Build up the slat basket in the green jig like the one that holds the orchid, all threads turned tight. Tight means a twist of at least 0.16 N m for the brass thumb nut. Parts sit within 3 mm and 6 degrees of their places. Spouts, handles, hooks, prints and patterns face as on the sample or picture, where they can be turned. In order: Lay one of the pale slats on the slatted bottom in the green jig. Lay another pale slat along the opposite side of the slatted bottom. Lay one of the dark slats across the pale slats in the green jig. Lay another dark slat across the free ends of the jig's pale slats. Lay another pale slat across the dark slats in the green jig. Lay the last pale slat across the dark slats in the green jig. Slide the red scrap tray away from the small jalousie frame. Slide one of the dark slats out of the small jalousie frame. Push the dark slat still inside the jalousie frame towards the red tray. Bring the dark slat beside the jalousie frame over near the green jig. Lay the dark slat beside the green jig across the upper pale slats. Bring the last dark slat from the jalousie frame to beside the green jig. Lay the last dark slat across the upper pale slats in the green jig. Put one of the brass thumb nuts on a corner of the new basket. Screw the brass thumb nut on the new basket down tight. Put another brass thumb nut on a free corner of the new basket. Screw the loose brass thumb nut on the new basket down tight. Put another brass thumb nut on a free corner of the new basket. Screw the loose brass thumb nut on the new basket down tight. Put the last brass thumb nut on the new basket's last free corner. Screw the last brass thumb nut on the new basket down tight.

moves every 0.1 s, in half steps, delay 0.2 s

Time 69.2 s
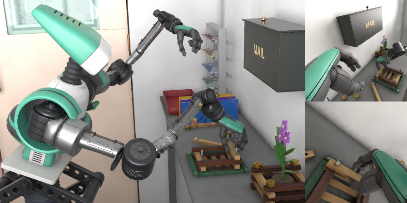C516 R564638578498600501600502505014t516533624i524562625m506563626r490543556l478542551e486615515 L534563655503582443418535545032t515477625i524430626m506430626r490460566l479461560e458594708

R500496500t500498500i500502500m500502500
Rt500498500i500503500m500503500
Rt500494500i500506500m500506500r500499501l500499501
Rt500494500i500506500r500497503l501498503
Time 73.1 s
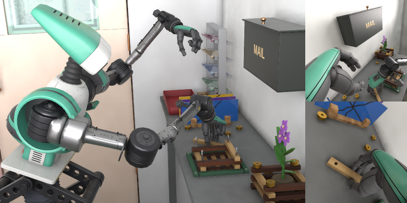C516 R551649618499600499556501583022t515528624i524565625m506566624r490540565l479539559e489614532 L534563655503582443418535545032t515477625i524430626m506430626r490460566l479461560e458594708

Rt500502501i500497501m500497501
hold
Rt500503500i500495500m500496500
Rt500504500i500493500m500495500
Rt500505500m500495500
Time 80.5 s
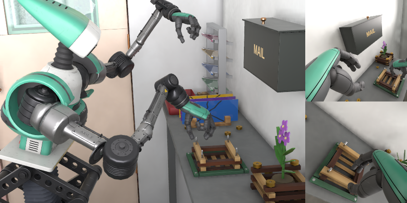C516 R536621576501600501600499505032t515523625i524571626m506570625r490540566l479540559e474605503 L533547655505582443419536545032t515477625i524430626m506430626r490460566l479461560e460583704

R500458500e481460510 L500458500e499458492
R498462500e481460510 L500460500e497458492
R498462500e481460510 L500460500e495458491
R500456500e483458512 L500458498e499456490
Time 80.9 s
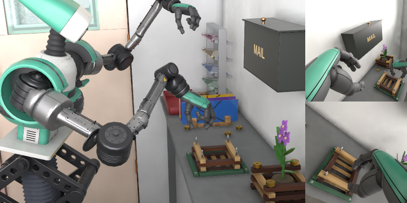C516 R536613576501600501600499505032t515523625i524571626m506570625r490540566l478539559e470596505 L533538655504582443419536545032t515477625i524430626m506430626r490460566l479461560e460574702

R500456500e485458512 L500456500e499456490
R500460500e485460512 L500458500e499456492
R500464500e485462510 L502464500500500502500e497458492
R500464500e485464512 L502464498e499460492
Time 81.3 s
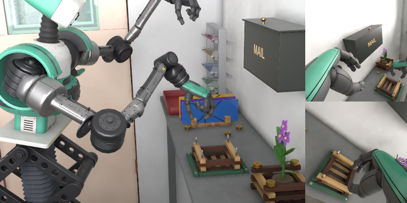C516 R536604576501600501600499505032t515523625i524571626m506570625r490540566l478539559e467588508 L533529655504582443419536545032t515477625i524430626m506430626r490460566l479461560e459564700

R500462498e487464513 L502462498e499460490
R500462498500500502500e486466515 L502460500e501460488
R500464500e486468517 L502464500e501464488
R500472500e482472516 L502472500e497468492
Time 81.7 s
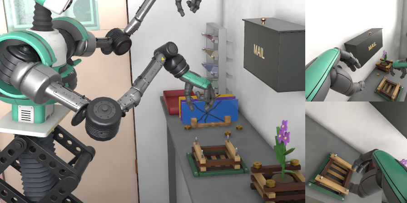C516 R536596576500600501600500505032t515523625i524571626m506570625r490540566l478539559e464580510 L533521655503582442418535545032t515477625i524430626m506430626r490460566l479461560e459556698

R500484500e484484514 L502484500e497480492
R500496500e491500511 L502496500e501494494
Re497508506 L502502498500500502500
hold
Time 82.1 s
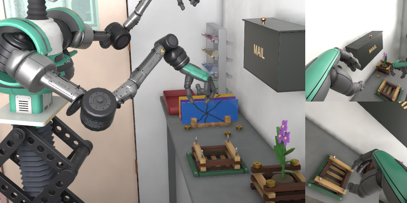C516 R536592576500600501600500505032t515523625i524571626m506570625r490540566l478539559e461576513 L534518655504582442418536545032t515477625i524430626m506430626r490460566l479461560e459551697

hold
hold
R488498479506498497500 L490512515504496498500
R479502455513494493500 L485530531508492499500
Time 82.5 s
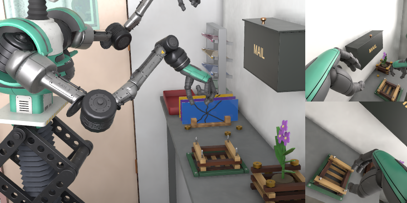C516 R536592576500600502600500505032t515523625i524571626m506570625r490540566l478539559e461577513 L534518655503582442418535545032t515477625i524430626m506430626r490460566l479461560e460552696

R468506426519488490500 L479548548510488499500
R459506409523486488500 L473560560512486499500
R453508398526484487500 L469570567514484500500
R451510396528484487500 L468572571516484500500
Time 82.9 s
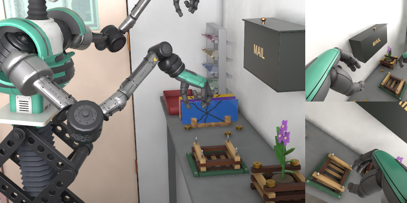C516 R530594563506599514599493511032t515523625i524571626m506570625r490540566l478539559e448583498 L531528664508585448415533541032t515477625i524430626m506430626r490460566l479461560e449556703

R451510394530484487500 L470574571516486500500e434534517
R453510394529484489500 L472576571516484502500e447548502
R453510394529484489500 L472578571516484502500
R455512397529484489500 L472578571516484502500
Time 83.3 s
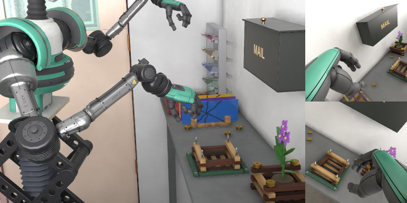C516 R520596541512593535596480520032t515523625i524571626m506570625r490540566l478539559e422582477 L524544680514590459411529534032t515477625i524430626m506430626r490460566l479461560e434563707

R455512397529484489500 L472576571516484504500
R457512397529484491500 L472578571516484504500
R459512399529486491500 L470578571516484504500
R460512407527486493500 L472580571516484504500
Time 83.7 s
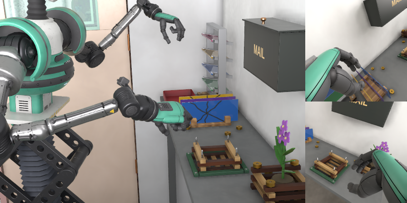C516 R510598520514582555591467525032t515523625i524571626m506570625r490540566l478539559e400575469 L519560695518594471407525526032t515477625i524430626m506430626r490460566l479461560e425575704

R468510428523488494500 L472578569516484504500
R477508453516490498500 L474578570516484504500
R488506479 L474578572515484506500
R497502494502498500500 L472578571515484506500
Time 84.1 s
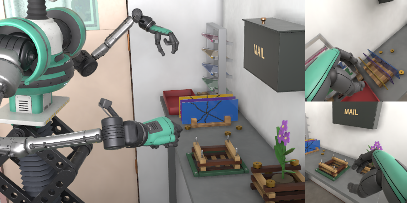C516 R503599505513571569587458526032t515523625i524571626m506570625r490540566l478539559e395582474 L513576711519597484404521517032t515477625i524430626m506430626r490460566l479461560e417583700

L473574567516484504500
L475568562514484503500
L481552548510488503500
L488536533508492503500
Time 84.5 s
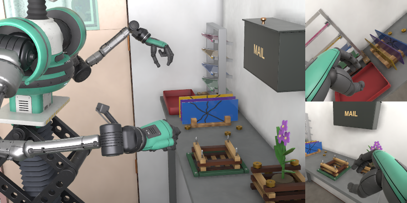C516 R503599504513571569587458527032t515523625i524571626m506570625r490540566l478539559e395582474 L507594727517599497402517506032t515477625i524430626m506430626r490460566l479461560e410587697

L494516515
L498504504
hold
hold
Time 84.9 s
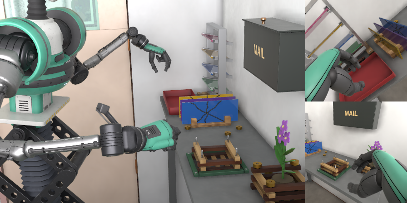C516 R503599504513571569587458527032t515523625i524571626m506570625r490540566l478539559e395582474 L506597730516599500401516505032t515477625i524430626m506430626r490460566l479461560e409588696

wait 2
B505505501
B515514502
B525525503
B532533504
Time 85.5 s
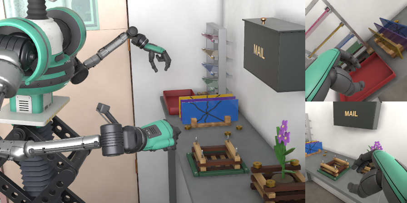C516 R505599506513570570587458527032t515523625i524571626m506570625r490540566l478539559e398582476 L507596732516599500401516504032t515477625i524430626m506430626r490460566l479461560e411588698

B537538505
L504504504 B539539505
B537537505
B532532504
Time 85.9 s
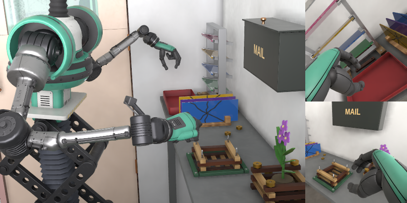C516 R526599524511571570586458528032t515523625i524571626m506570625r490540566l478539559e416582490 L525598750516599500401516503032t515477625i524430626m506430626r490460566l479461560e426588712

B525524503
B515515502
hold
hold
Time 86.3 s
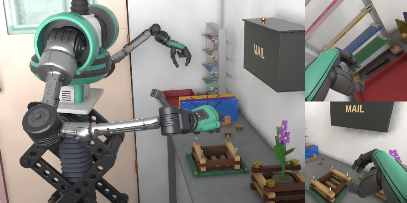C516 R537600534510571569586459529032t515523625i524571626m506570625r490540566l478539559e429582500 L534598760515599500401515502032t515477625i524430626m506430626r490460566l479461560e437588722

hold
hold
hold
hold
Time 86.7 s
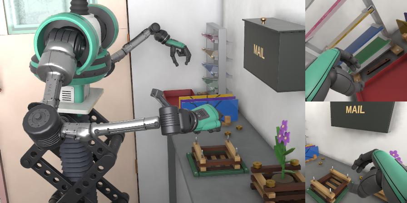C516 R535599532511571570586458529032t515523625i524571626m506570625r490540566l478539559e428582500 L532597758516599501401516502032t515477625i524430626m506430626r490460566l479461560e437588722

hold
hold
hold
hold
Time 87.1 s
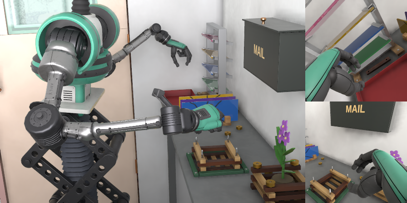C516 R536599533511571570586458529032t515523625i524571626m506570625r490540566l478539559e429582500 L533597759516599500401516502032t515477625i524430626m506430626r490460566l479461560e437588722

L508520497501498496500t500498500i500502500m500502500
L515542494499498494500
L523564491499496490500
L530576490500494486500
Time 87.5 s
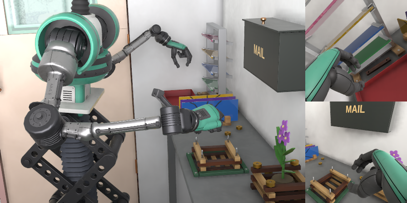C516 R536599533511571570586458529032t515523625i524571626m506570625r490540566l478539559e429582500 L535601758518598500402518501029t515475625i524431626m506431626r490460566l479461560e436590720

L532586486500494486500
L532588486500494486500
L532588486500492484500
L530588488502492484500
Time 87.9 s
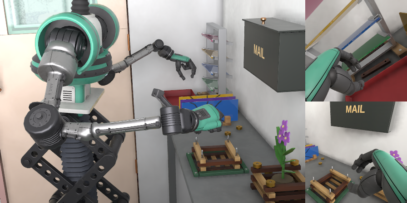C516 R536599533511571570586458529032t515523625i524571626m506570625r490540566l478539559e429582500 L543621756529596501404529496028t515475625i524432626m506431626r490460566l479461560e437597712

L523588491502494486500
L519584492501496490500
L512566498501498494500
L508546499
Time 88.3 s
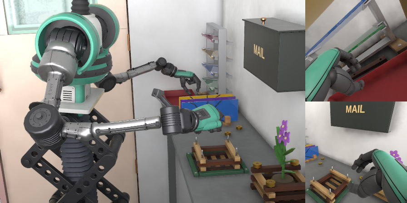C516 R536599533511571570586458529032t515523625i524571626m506570625r490540566l478539559e429582500 L548639754537593503407537493028t515475625i524432626m506431626r490460566l479461560e440602704

L504522501
hold
L498500500
hold
